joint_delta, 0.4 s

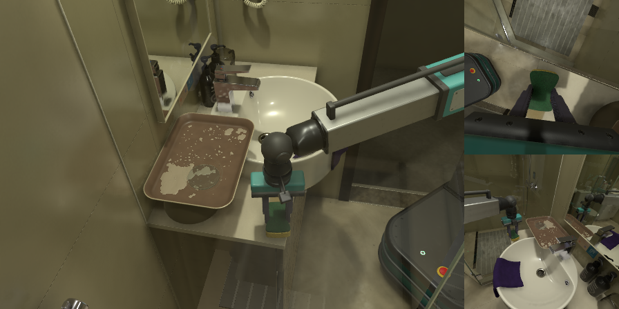R joints 14 84 249 0 -84 -72, 792 -185 22, 0 0 -100, 84 -53 0, 44. Torso joints 648. Camera 1175 358 970, -31 -62 -72, -85 52 -8

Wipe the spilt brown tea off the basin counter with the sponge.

R515498488499500485497
